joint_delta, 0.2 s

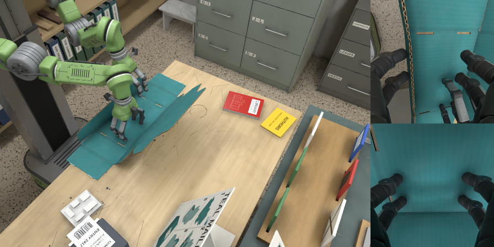R joints -19 9 59 27 39 -117 -32, 559 -36 17, 1 0 -100, 1 100 0, 79, tips 19 -47 147, 18 48 146, -18 47 146, -18 -47 146. L joints -17 -8 34 99 49 -141 -111, 488 96 72, 29 0 -96, 96 0 29, 72, tips 19 46 147, 18 -42 147, -18 -42 147, -18 44 147. Torso joints 743. Base. Camera 1109 -557 934, -32 55 -77, 85 52 1

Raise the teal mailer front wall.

R501504482498492514491497t500500500i500497501m500501500r500503501 L516443461589449582427495t500489500i500495499m500494500r500488500 B500500500
